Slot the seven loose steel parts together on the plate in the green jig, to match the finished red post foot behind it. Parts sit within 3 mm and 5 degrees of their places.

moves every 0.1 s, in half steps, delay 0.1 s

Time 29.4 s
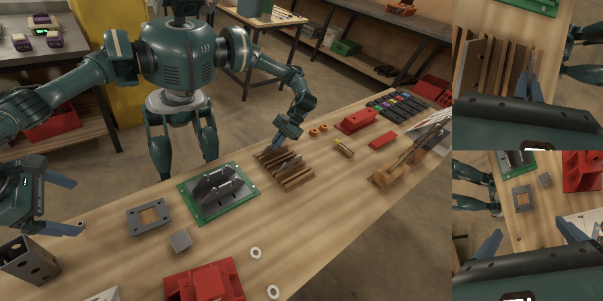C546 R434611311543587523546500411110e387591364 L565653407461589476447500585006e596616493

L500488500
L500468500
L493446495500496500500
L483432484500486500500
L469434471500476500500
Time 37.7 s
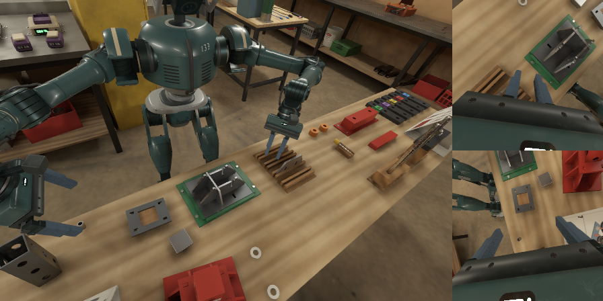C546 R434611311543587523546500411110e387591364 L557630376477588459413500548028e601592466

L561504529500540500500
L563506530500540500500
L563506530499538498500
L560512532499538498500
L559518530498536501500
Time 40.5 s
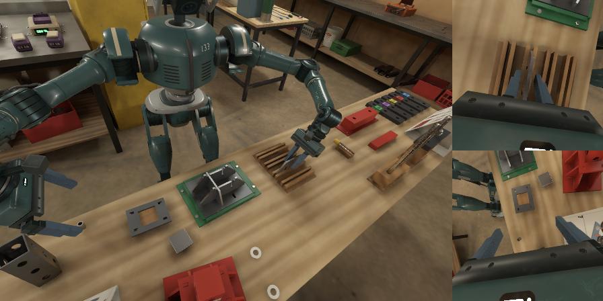C546 R434611311543587523546500411110e387591364 L578653386458588476448499585023e602599474

hold
hold
hold
hold
L500496500
L500480500
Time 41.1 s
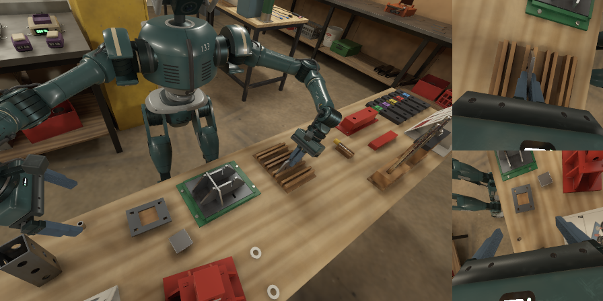C546 R434611311543587523546500411110e387591364 L578653386458588476448499585006e602599474

L497460499
L489448497500494500500
L480450492500484500500
L466458484498474501500
L455464479498466501500
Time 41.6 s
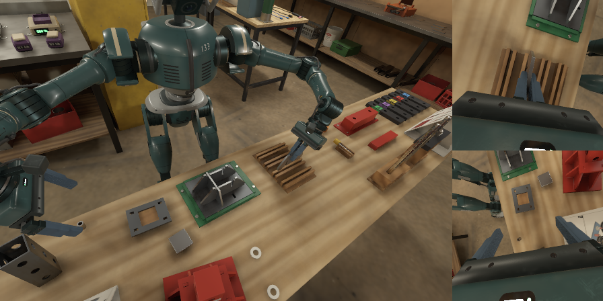C546 R434611311543587523546500411110e387591364 L573641383463588470436499577006e602596475

L449470477500462500500
L448474475500462500500
L448478475498462501500
L448478478498460501500
L448480480501460502500e497488465
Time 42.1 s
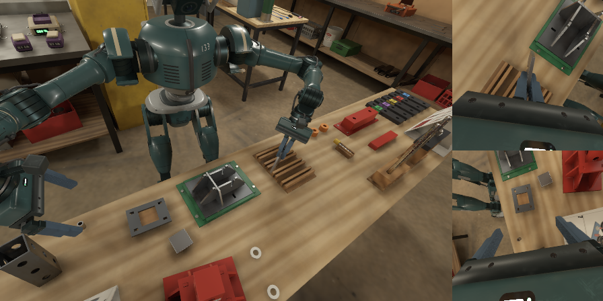C546 R434611311543587523546500411110e387591364 L559635377476588458413500549006e602595470

L449480477501460502500e493488454
L449480477500460500500
L448482480500462500500
L449486482500462500500
L451486481498460501500
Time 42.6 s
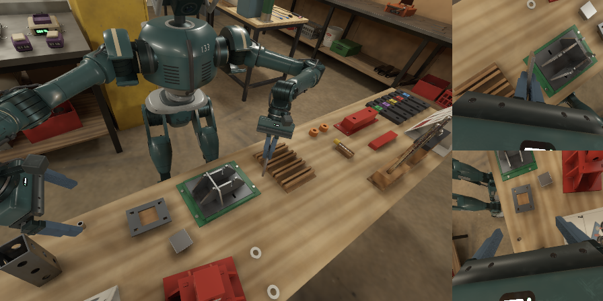C546 R434611311543587523546500411110e387591364 L545630371493588453401500515006e599593455

L450486479498460501500
L448486480500460500500
L448488483501460502500
L449490482500460500500
L449492482500460500500
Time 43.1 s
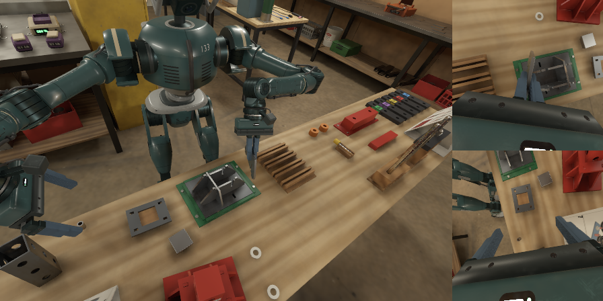C546 R434611311543587523546500411110e387591364 L532628366511588453402501478006e589592435

L449494482500462500500
L453496484498464501500
L457500487498466501500
L465508489500474500500
L473516492500482500500
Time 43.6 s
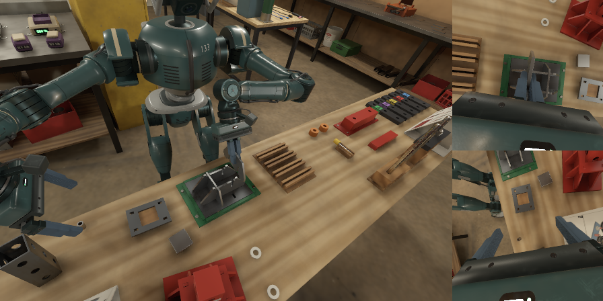C546 R434611311543587523546500411110e387591364 L521628362524587458412500452006e574591420

L486522496500490500500
L496524500500496500500
L500518500
L501510502
hold
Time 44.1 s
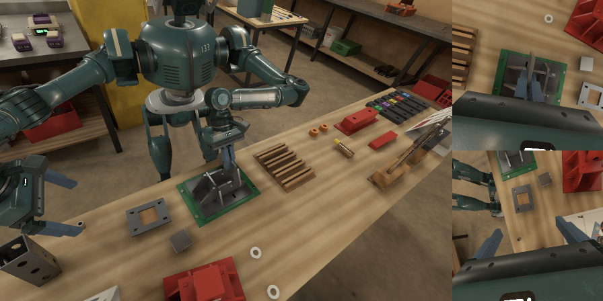C546 R434611311543587523546500411110e387591364 L519633362526588459415500448006e572594418

L500500500
hold
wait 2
L498502501
L498508501
L498512501501500502500
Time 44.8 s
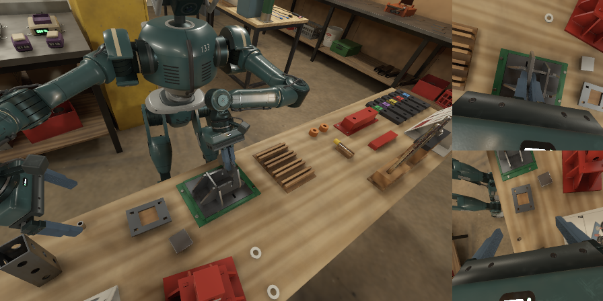C546 R434611311543587523546500411110e387591364 L519635362525588459415500448006e572594418

L500514500
L500522500
L500532500
L500534500
L500530500
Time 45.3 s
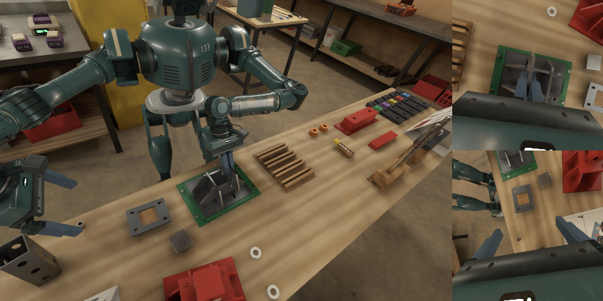C546 R434611311543587523546500411110e387591364 L519642361525588459415500448006e572598419

L499524503
L500518500
L500520500
L500524500
L500524500
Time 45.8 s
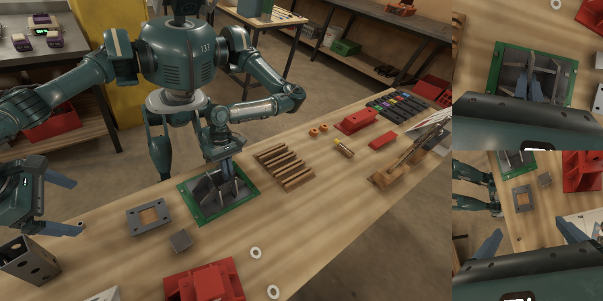C546 R434611311543587523546500411110e387591364 L519648362525588459415500448006e572602419

L500518500
L500514500
L500514500
L500514500
L500506500
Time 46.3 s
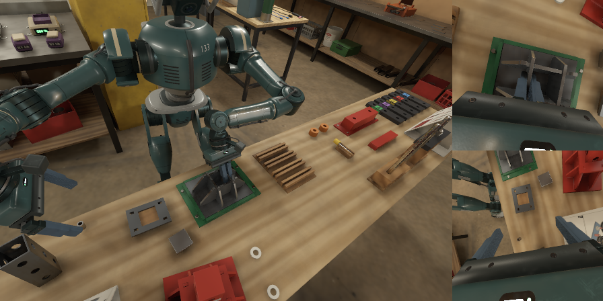C546 R434611311543587523546500411110e387591364 L519652362525588459415500448006e572604420

hold
hold
L500508500500500500522
hold
hold
hold
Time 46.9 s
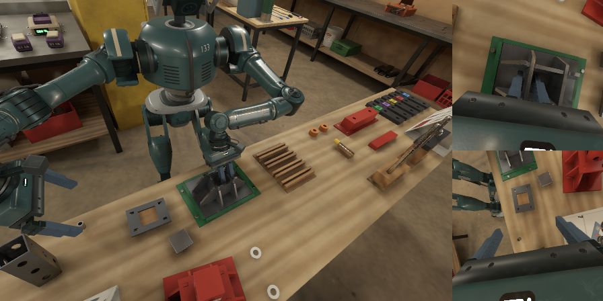C546 R434611311543587523546500411110e387591364 L519653362525588459415500448028e572604420

hold
hold
R508508507e493502504 L500486500
R521526518e481506510 L500462500
R537546530e473516517 L500444500
R548564540 L501440502
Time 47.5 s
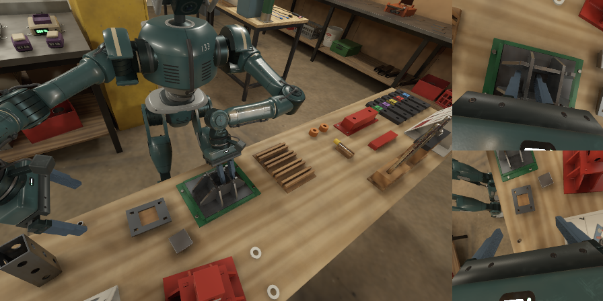C546 R438616314543587523546500411110e383593366 L519646362525588459415500448028e572600419

R557574547 L516444509
R560576549 L539454522
R559574548 L562462535
R555574543 L578466544
R541564535 L588470550
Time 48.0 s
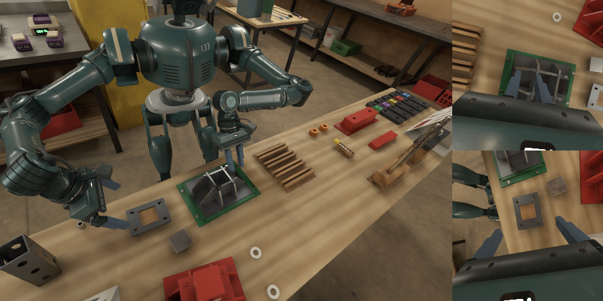C546 R453636327543587523546500411110e380602369 L531634369525588459415500448028e583595428

R525546521 L592472553
R512528510 L592474553
R504516503 L591478551e552480597
R500508500 L577482543
L555488532
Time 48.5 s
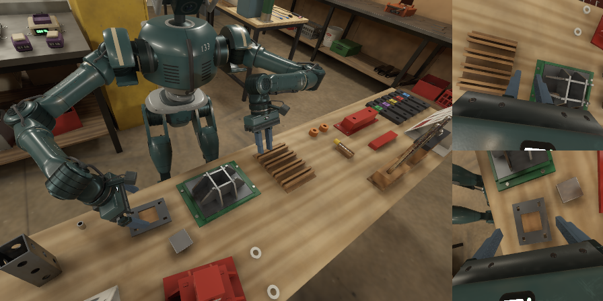C546 R457644330543587523546500411110e381605370 L553628381525588459415500448028e598590453

L533492519
L516496509
L506498503
L503500501
hold
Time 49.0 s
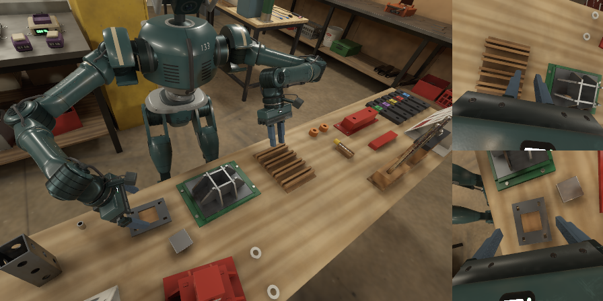C546 R457644330543587523546500411110e381605370 L560626385525588459415500448028e600590459

hold
hold
R513514502499502498500
R524528503
R522546504
R513556502500502500500
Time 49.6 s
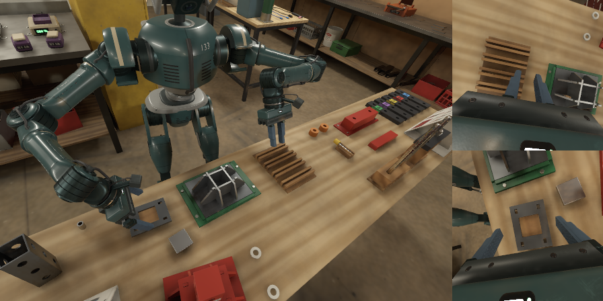C546 R461651330544587522545500411110e382607370 L560626385525588459415500448028e600590459

R505552502
R502538499
R500524500
R500512500
hold
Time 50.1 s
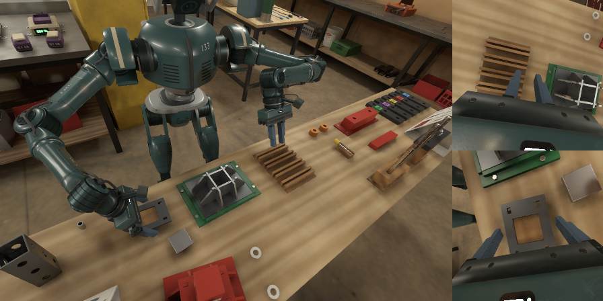C546 R461659330544587522545500411110e383611371 L560626385525588459415500448028e600590459

hold
hold
R500500500500500500460
R500500500500500500460
R500500500500500500460
R500500500500500500460
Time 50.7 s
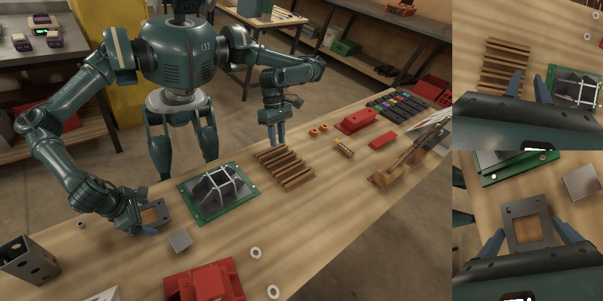C546 R461659330544587522545500411091e383611371 L560626385525588459415500448028e600590459

R500500500500500500460
R500500500500500500490
R500490500500500500490
R503472501500500500490
R517448507
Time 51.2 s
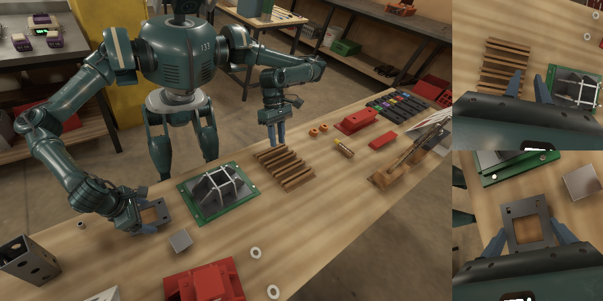C546 R462655330544587522545500411088e383610370 L560626385525588459415500448028e600590459

R537430519500498500500
R557430531500496500500
R571438539500494500500
R580450544
R584458546500496500500
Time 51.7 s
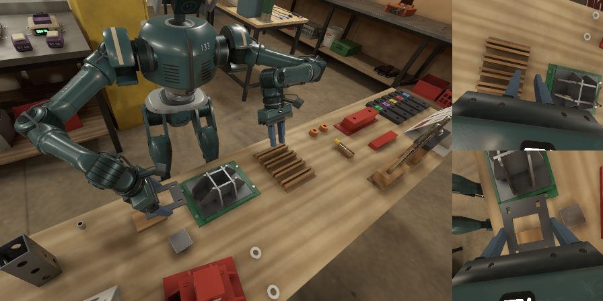C546 R477641339543587523548500412088e391607365 L560626385525588459415500448028e600590459

R584464546502494499500
R584470546501494497500
R583476544499496498500
R577482543500496500500
R570486538500496500500
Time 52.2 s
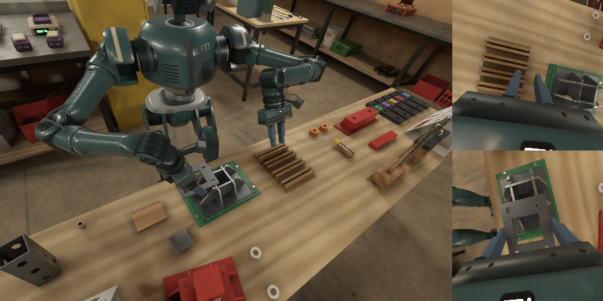C546 R499634351542587525552500414088e407606360 L560626385525588459415500448028e600590459

R561492533500496500500
R554496530
R548500526502498499500
R536508521502498499500
R523518513
